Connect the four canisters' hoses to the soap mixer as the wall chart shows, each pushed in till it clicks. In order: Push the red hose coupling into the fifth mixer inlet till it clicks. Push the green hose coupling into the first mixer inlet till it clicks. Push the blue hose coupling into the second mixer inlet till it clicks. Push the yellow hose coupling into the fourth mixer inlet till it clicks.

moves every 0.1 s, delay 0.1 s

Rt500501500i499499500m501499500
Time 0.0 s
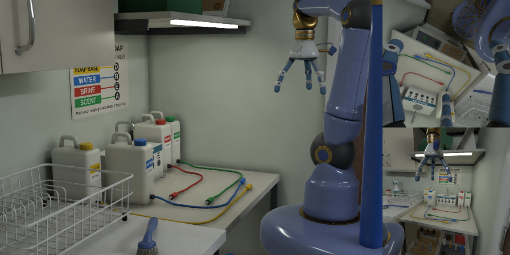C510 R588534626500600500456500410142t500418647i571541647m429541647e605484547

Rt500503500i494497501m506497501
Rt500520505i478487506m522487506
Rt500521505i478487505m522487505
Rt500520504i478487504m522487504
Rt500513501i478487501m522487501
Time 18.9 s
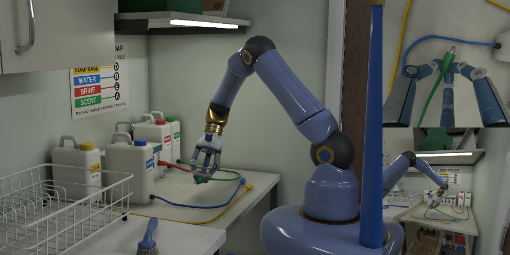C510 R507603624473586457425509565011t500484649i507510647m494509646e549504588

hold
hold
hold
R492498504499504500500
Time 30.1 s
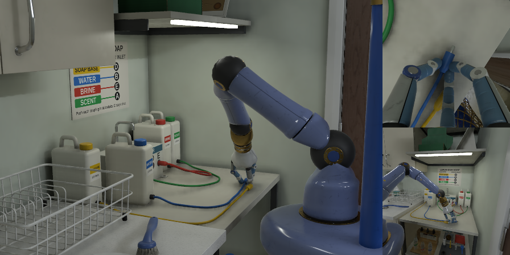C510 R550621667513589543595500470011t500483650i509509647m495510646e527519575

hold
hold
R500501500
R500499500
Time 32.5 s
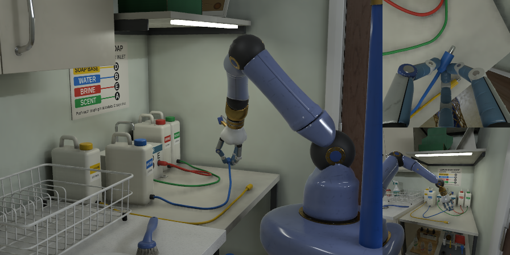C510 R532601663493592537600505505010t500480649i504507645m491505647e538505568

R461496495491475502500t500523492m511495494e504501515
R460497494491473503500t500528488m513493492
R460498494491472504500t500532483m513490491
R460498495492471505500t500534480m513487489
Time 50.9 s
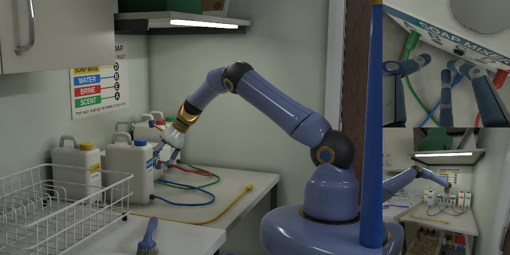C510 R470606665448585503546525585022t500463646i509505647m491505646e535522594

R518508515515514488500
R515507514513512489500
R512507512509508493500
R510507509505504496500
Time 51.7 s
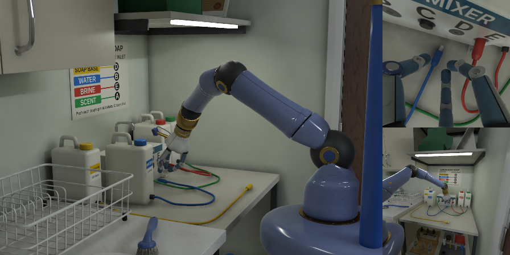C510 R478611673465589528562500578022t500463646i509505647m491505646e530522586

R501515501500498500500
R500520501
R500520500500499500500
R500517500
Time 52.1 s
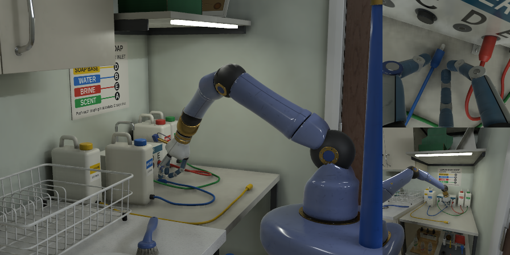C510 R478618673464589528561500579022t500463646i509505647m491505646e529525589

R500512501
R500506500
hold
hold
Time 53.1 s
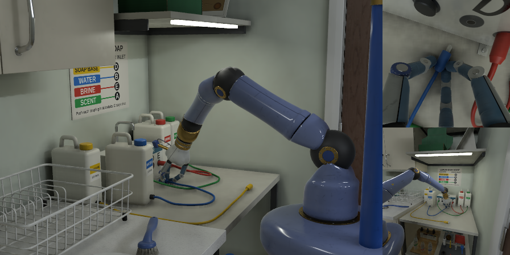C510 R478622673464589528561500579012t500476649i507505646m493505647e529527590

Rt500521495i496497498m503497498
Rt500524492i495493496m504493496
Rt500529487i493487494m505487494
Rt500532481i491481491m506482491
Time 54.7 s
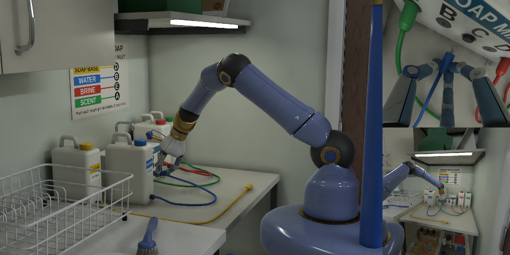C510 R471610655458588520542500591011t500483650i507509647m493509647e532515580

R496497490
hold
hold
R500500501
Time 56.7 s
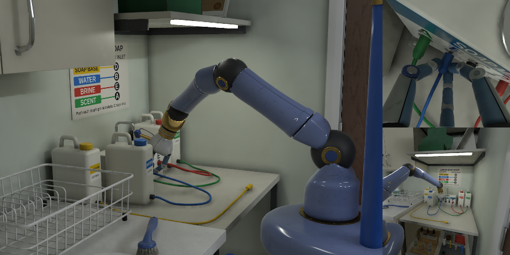C510 R462609656456588519540500592011t500481649i506508647m492508647e529521582

R493500503t500526485i497480492m509480492
R493500503t500532481i496480491m511480490
R492499503t500531482m513480488
hold
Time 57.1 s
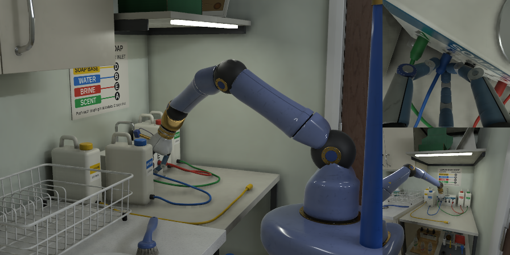C510 R461609657456588519540500592010t500480648i504506646m490506648e528522582

hold
hold
R498499500t500506499i501496499
R500499500t500503500i501498500m508487494
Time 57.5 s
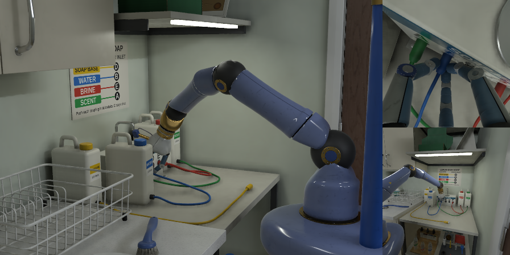C510 R461609657456588519540500591011t500479648i505506646m490505648e528521582

R500499499
R500500498t500506498i499500500m507489494
Rt500508497
hold
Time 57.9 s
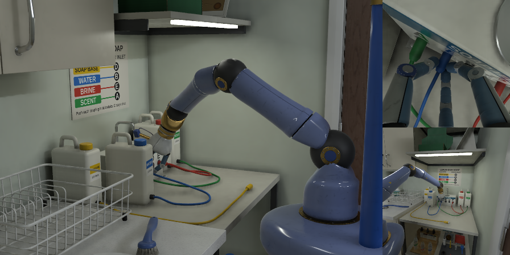C510 R461609657455587520541500591012t500478649i505506646m490505648e529521582

hold
R500500499t500497499i503501500m498502500
hold
Rt500497499i503501500
Rt500496499
Rt500494500i500499500
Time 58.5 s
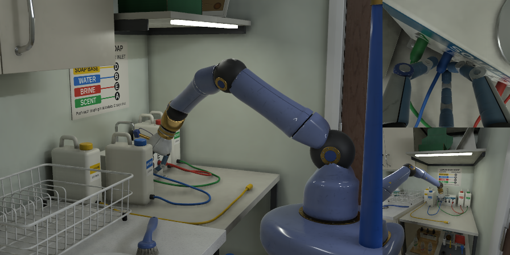C510 R461609657455587520541500591017t500475648i508507646m489507648e529520582

Rt500493501i499500500m499500500
Rt500492501m499501500
Ri499500500
hold
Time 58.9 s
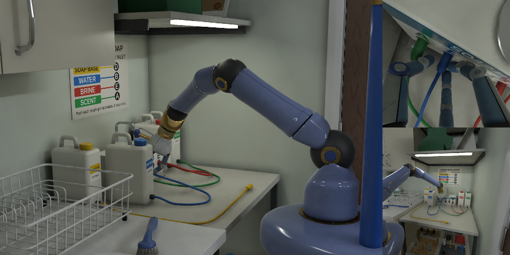C510 R461609657455587520541500591023t500467649i507507646m488508648e529520582

hold
hold
R503491500
R508482500e504492494
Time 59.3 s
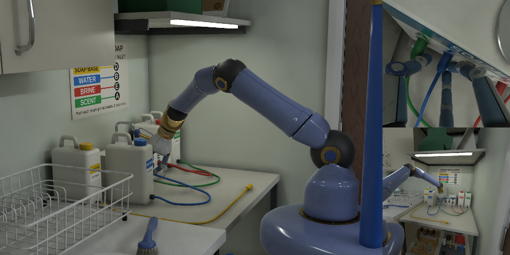C510 R462606657455587520541500591025t500464649i507507646m487508648e529520581

R517477499t500502499i500499500e509485492
R526478498499502499500t500503498i501498500
R539486498497508498500t500504498
R548495496496516497500t500503499
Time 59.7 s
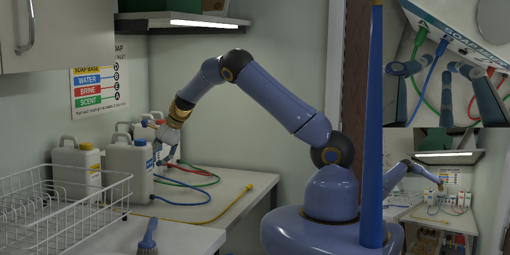C510 R476599656458588521548502588022t500468647i508505646m487508648e535511577

R552499495495523496500
R551500494494528495500
R549500495494530495500t500501500
R549500495495531495500e495497476
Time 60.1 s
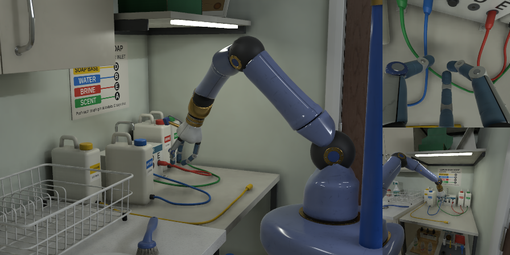C510 R495599655471592528576504565021t500469647i508505646m487508648e539505569

R550500495497531495500
R550501494498531495500
R550501494500532496500
R549501495501532497500
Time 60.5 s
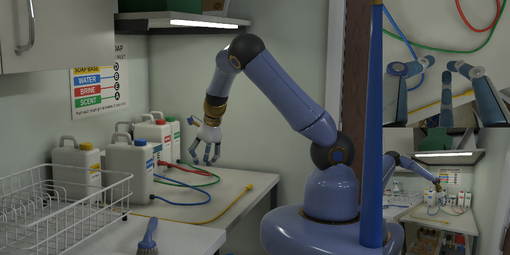C510 R518599652490593534597501525021t500470647i508505646m487508648e537504559

R548502495503531497500
R548503495504531497500
R545507495505529498500
R542513496505527498500e479522490
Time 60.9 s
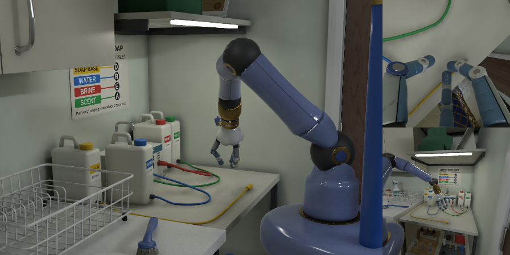C510 R541601650510591540597500475021t500470647i508505646m487508648e532508552

R536519497505521498500e481521497
R528523498504514499500e488514504
R520521498502507499500
R511515499
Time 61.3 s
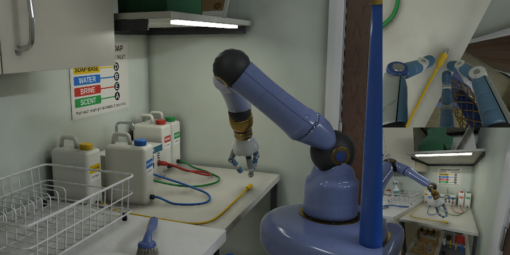C510 R551609649518589541591500459021t500470647i508505646m487508648e527514553

R505508500
hold
R500500500
hold
Rt500494499m504497498
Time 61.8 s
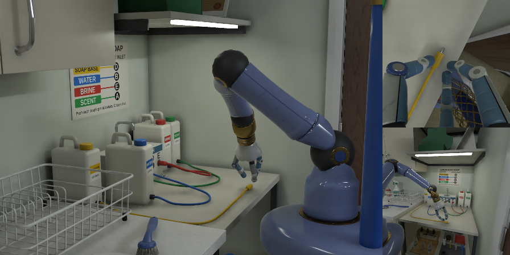C510 R553611649519589541591500459021t500470647i508505646m487508648e527514555

hold
Rt500494500
hold
Rm501499500
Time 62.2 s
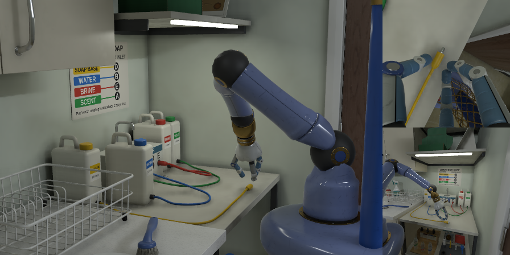C510 R553611649519589541591500459022t500462647i508505646m492505647e527514555

Rt500499500
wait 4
R501506498500501500500
R501513496500502500500
R501518496
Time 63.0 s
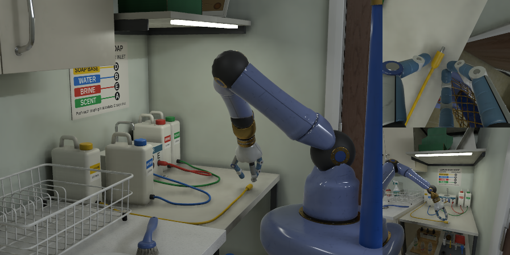C510 R553614649520589541590500457022t500462647i508505646m492505647e526515555

R501520498500501500500
R500516499
R500511500
R500505500
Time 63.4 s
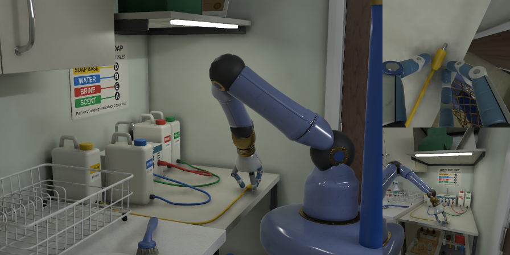C510 R553621648520589541590499456022t500462647i508505646m492505647e525517559

hold
Rm499500501
Rm498500501
Rt500510500i497498499
Rt500515502m502498499
Rt500515502m504497498
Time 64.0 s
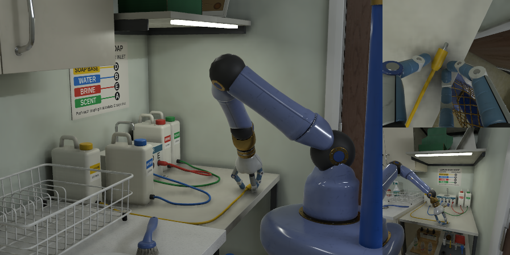C510 R553621648520589541590500457018t500467647i507505646m492505646e525517559

Rt500517500m506495497
Rt500519497m504498498
Rt500521496i497498498m505497498
Rt500524493i495494497m505494497
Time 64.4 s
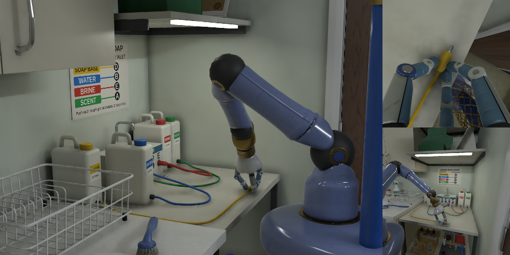C510 R553621648520589541590500457011t500479650i507507647m494507647e525517559

Rt500527488i493489494m506489494
R501502499t500532482i491484492m507483492
Rt500532481i490479489m507478490
Rt500531480i489476487m508477488
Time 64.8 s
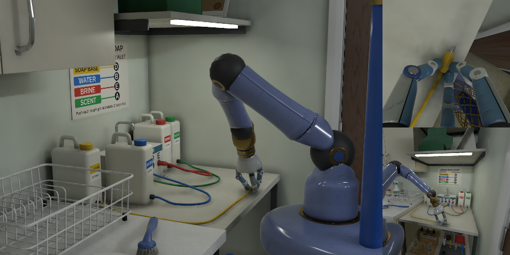C510 R553621648520589541590500457011t500483650i508510648m494509647e525517559

hold
hold
R499490501500499500500
R495477502500496500500
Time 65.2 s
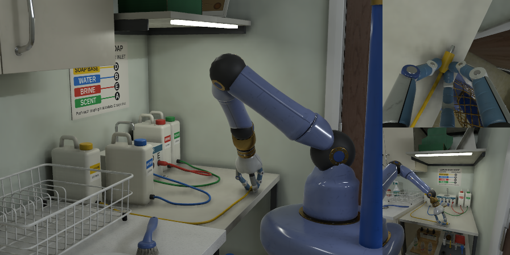C510 R553621648520589541590500457010t500483649i508508647m494508646e526516558

R488464504500486500500
R483459507499478500500
R483466508500480500500
R484478506500487500500
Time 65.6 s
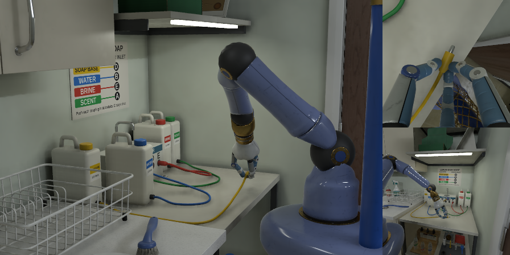C510 R547605650510589544598500478010t500483649i508508647m494508646e535506553

R490489503500494500500
R497497501500498500500
hold
hold
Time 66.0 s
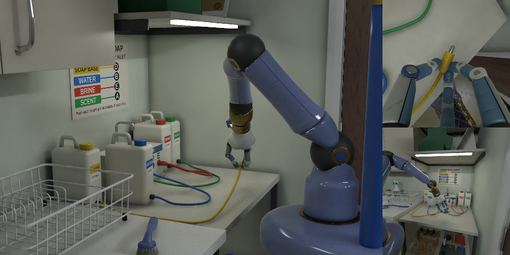C510 R544601651506589545599500487010t500483649i508508647m494508646e536504553

R491499503500499500500
R480498507499495500500
R469497512497487499500
R461496516496478499500
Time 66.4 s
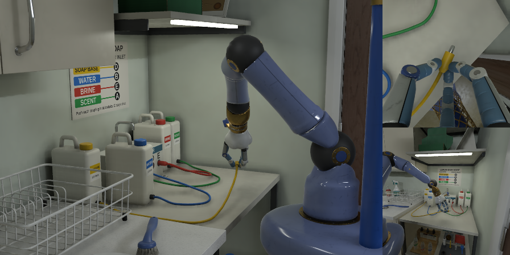C510 R537601653504590544600499492010t500483649i508508647m494508646e535506555

R456496518496472500500
R455496518496470500500
R455497518498469501500e506501530
R455498518499469502500
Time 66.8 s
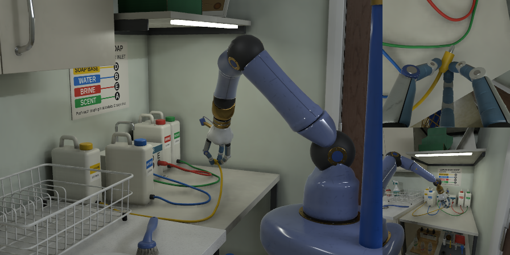C510 R518600661489593536594498533010t500483649i508508647m494508646e537505567

R454498518500468503500
R454499518501468504500
R455502518502469504500
R457505517503471504500
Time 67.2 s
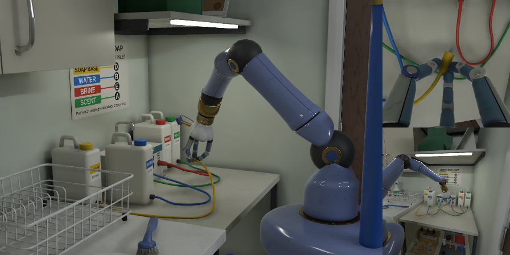C510 R495600669470592526565500576010t500483649i508508647m494508646e538510582

R463512515503477504500
R469517513502484504500
R478517509502492503500
R487514505501497502500
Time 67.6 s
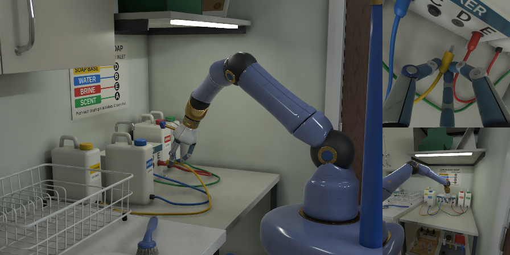C510 R481607674461590520545500589010t500483649i508508647m494508646e536519592

R495508502
hold
R500500500
hold
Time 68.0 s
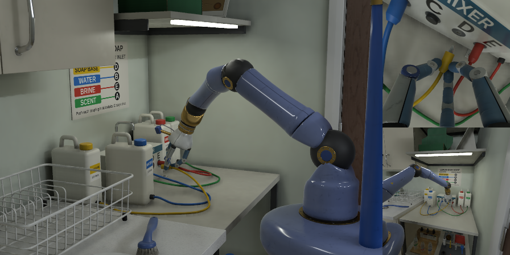C510 R480609674460590520544500590010t500483649i508508647m494508646e535521593

R499500500
R496500502
R492500503
R490500504500500499500
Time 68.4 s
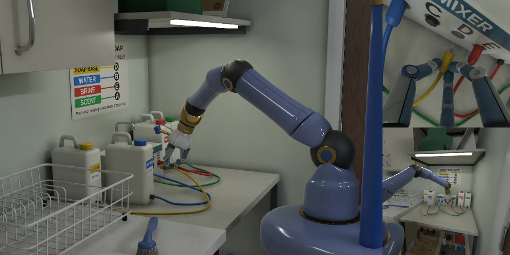C510 R478609675460590520544500590010t500483649i508508647m494508646e535523594

R490499504
R491499504
R492499504
R493500503
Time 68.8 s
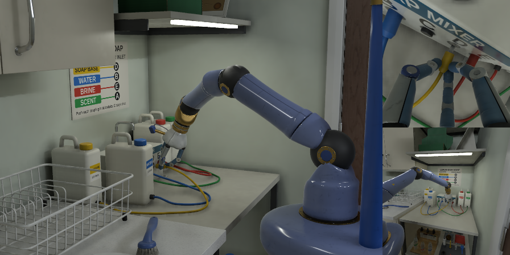C510 R474609677461590519544500590010t500483649i508508647m494508646e533526595

R493500503
R494499503
R494500503
R495500503
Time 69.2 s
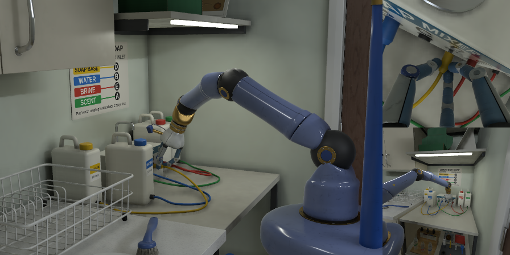C510 R472609678461590519544500590010t500482649i507508647m494508646e532529596

R495499504
R494499505
R494499505
R494499505
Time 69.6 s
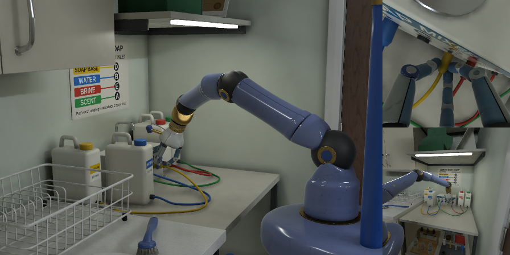C510 R472609678461590519543500590010t500482649i506508647m493508646e532530597

R493500505
R492500505
R492500505
hold
